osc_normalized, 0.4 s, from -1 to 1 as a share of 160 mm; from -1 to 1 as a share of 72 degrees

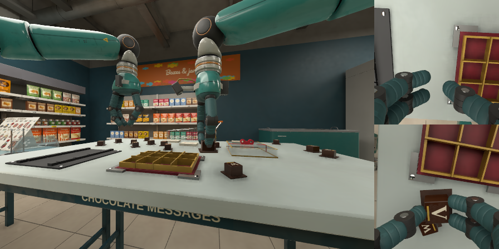R 465 87 78, 1 1 -100, 94 35 2, 22, tips 0 -20 145, 12 20 146, -12 20 146. L 484 351 121, 0 2 -100, 14 -99 -2, 13, tips 0 15 145, 12 -15 146, -12 -15 147. Base. Head 20 0. Camera 177 31 110, 94 35 0, 35 -94 0

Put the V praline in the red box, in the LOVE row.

[-0.109, 0.490, -0.014, 0.001, 0.001, -0.143, 0.88, 0.000, 0.000, 0.000, 0.000, 0.000, 0.000, 0.000, 0.000, 0.000, 0.012, 0.342, 0.066, -0.011, -0.003, 0.000, 0.79, 0.000, 0.000, 0.000, 0.000, 0.000, 0.000, 0.000, 0.000, 0.000, 0.000, 0.000, 0.000, 0.000, 0.000]
